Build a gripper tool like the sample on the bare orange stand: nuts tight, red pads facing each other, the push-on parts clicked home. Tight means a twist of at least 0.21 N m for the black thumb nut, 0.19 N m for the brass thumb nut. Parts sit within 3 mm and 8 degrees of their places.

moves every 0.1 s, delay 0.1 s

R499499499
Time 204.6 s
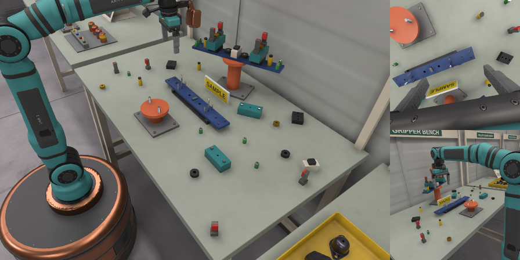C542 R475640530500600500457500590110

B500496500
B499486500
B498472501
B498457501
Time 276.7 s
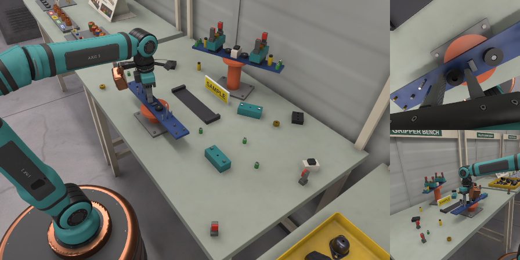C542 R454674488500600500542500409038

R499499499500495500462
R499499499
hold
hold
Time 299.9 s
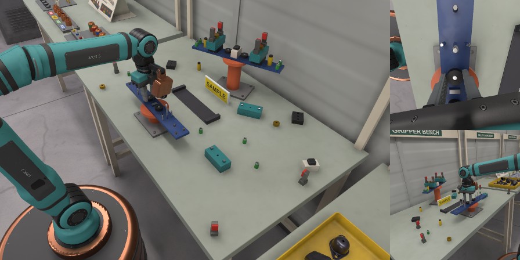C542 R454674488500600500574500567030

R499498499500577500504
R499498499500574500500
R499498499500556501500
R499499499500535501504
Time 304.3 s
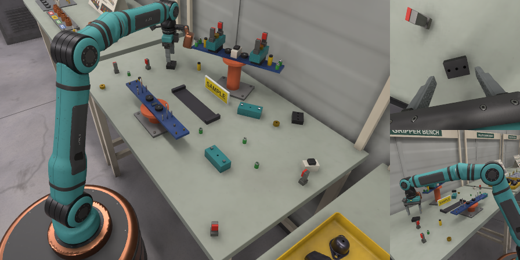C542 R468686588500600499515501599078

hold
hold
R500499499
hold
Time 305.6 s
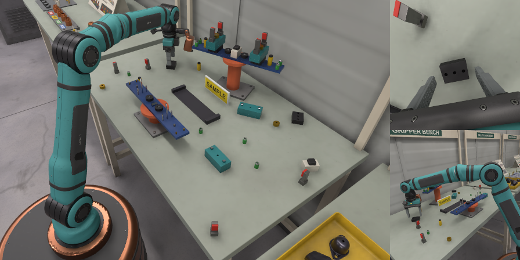C542 R469688589500600500514500599078

R500519498
R500515498
R500510498
R500504499
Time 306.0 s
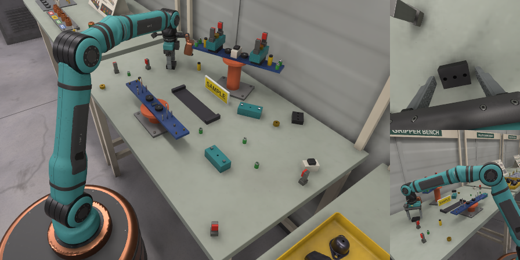C542 R469694588500600500514500599078

hold
hold
R499498499500500500460
R499498499500500500460
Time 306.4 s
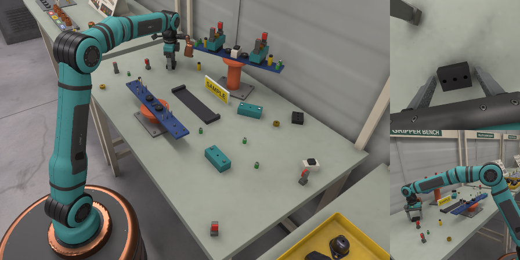C542 R469695588500600500514500599078

R499498499500500500460
R500498499500500500490
R500498499500500500490
R500498499500500500490
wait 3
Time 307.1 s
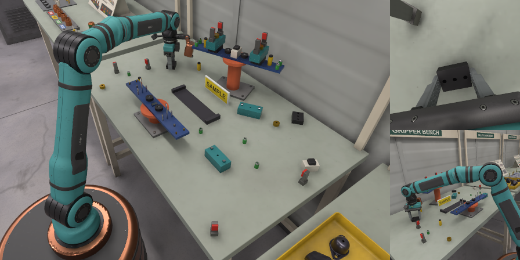C542 R469695588500600500514501599056

hold
R499490498
R499479497501499500500
R498460493501496500500
R496444486501490500500
R493435474500482500500
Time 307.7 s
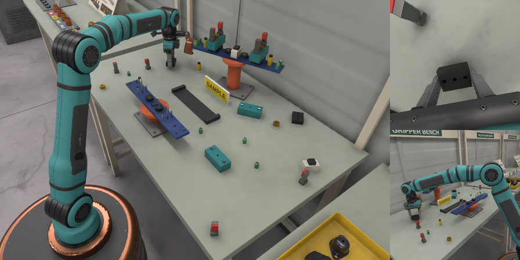C542 R468687587500600500511500599056

R490433463500473500500
R487438451500464500500
R484444442500457500500
R482453435500452500500
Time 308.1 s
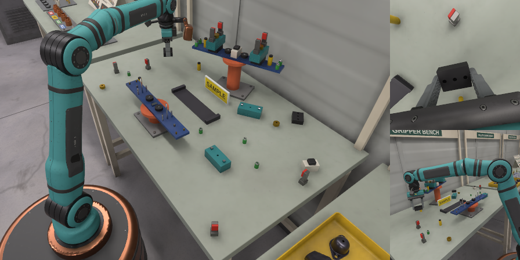C542 R465669575500600500479500598056

R481459430500448500500
R480466427500446500500
R479471425500444500500
R479476423500442500500
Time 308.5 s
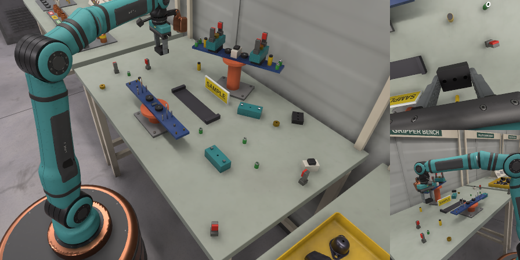C542 R461659557500600500437500577056

R479480421500441500500
R479484421500441500500
R478487420499441500500
R478491420499440500500
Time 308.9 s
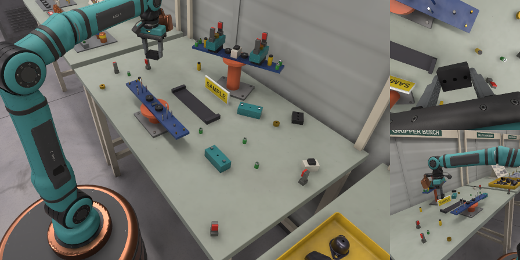C542 R454653534500600501404500528056

R478495421499440500500
R479500425500444500500
R481504433500450500500
R486509450500463500500
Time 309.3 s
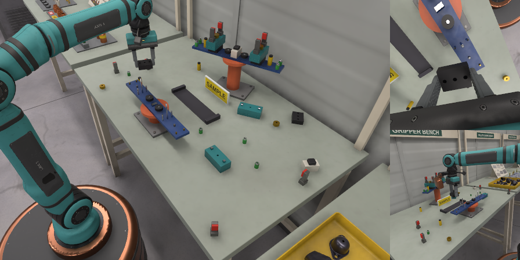C542 R448652509500600500407500462056

R491511467499476500500
R495509483499487500500
hold
hold
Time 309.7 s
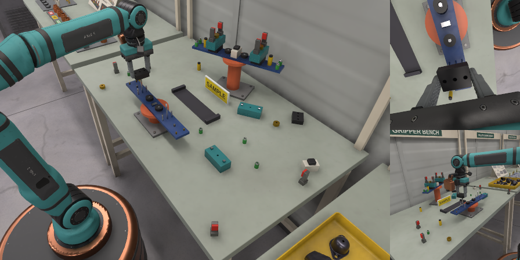C542 R446656501500600500417500444056

hold
R499499499
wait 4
R499499500
hold
hold
R499501499
R499503499
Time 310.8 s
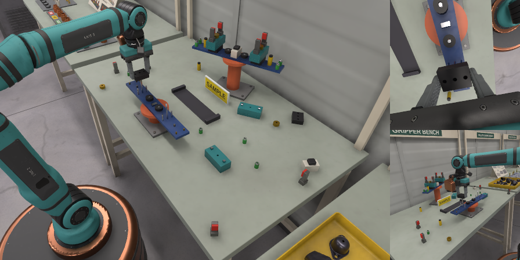C542 R445656501500600500418500443056

R499505499
R500507499
R500512500
R500517499
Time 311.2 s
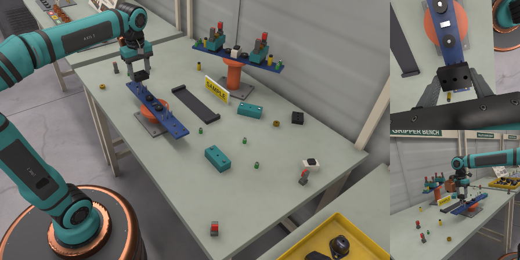C542 R445658501500600500418500443056

R499523499
R499525499
R499523499
R499520499
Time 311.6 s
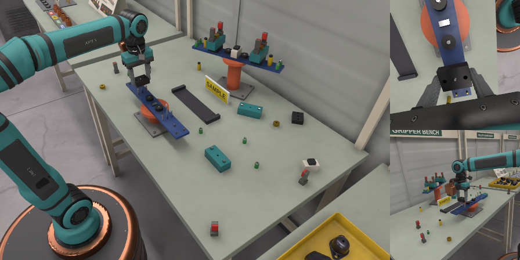C542 R445664501500600500418500443056

R499520499
R499521499
R499521499
R499517500
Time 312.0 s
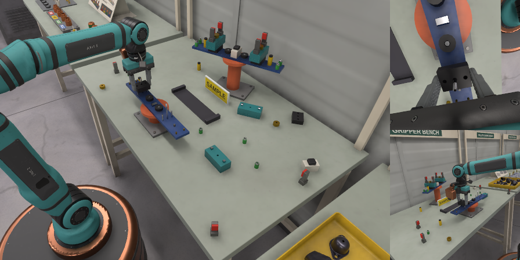C542 R445671501500600500418500443056

hold
hold
hold
R500500499
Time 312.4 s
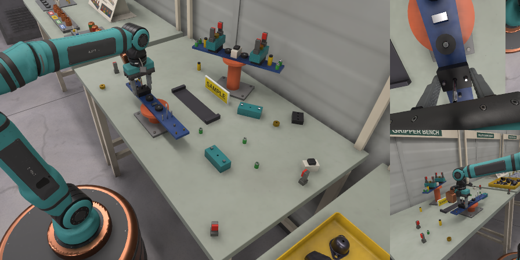C542 R445675501500600500418500443056

hold
hold
R499500499500500500510
R499500499500500500509
hold
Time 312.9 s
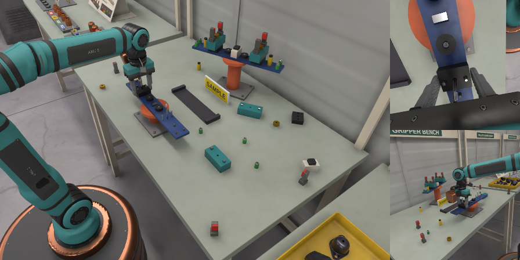C542 R445675501500600500418500443065

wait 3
R500491500
R501482499
R507475499500499500500
R517472497500498500513
